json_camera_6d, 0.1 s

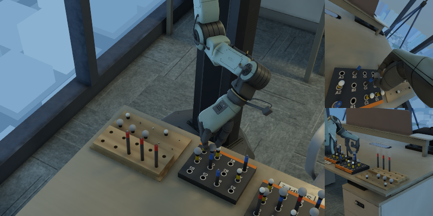R 158 117 1442, -6 75 66, -90 24 -36, 8, tips 19 37 148, 21 74 150, 9 54 75, -14 51 67. Camera 1204, 0 -73 -68
{"arm": {"position": [0.158, 0.117, 1.442], "rotation": [0.425, 0.615, -0.663, -0.903, 0.239, -0.357], "gripper": 0.008, "thumb": [0.019, 0.037, 0.148], "index": [0.021, 0.074, 0.150], "middle": [0.009, 0.054, 0.075], "ring": [-0.014, 0.051, 0.067]}}

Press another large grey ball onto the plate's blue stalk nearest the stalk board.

{"arm": {"position": [0.158, 0.120, 1.445], "rotation": [0.425, 0.616, -0.663, -0.903, 0.239, -0.357], "gripper": 0.000, "thumb": [0.021, 0.046, 0.146], "index": [0.022, 0.067, 0.147], "middle": [0.009, 0.053, 0.076], "ring": [-0.013, 0.051, 0.068]}}
